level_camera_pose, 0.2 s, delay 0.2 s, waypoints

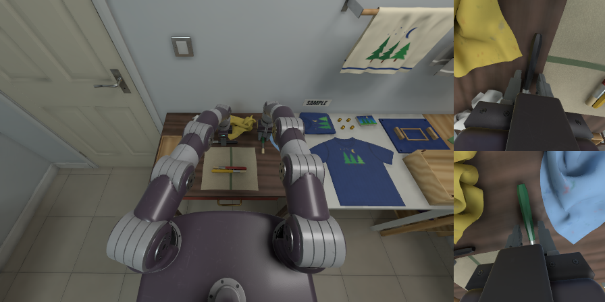R 206 811 606, 0 100 0, 100 0 -9, 34. L -18 812 586, 0 100 0, -1 0 -100, 32. Base. Head 0 57. Camera 1618, 0 84 54, 100 0 0
R551703402500600500600500491034 L496703397500600500499500400032 B500500500 E500500

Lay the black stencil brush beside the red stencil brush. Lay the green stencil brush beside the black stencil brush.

R551705402501600501600500491034 L495705397500600501499501400032 B500501500 E505500
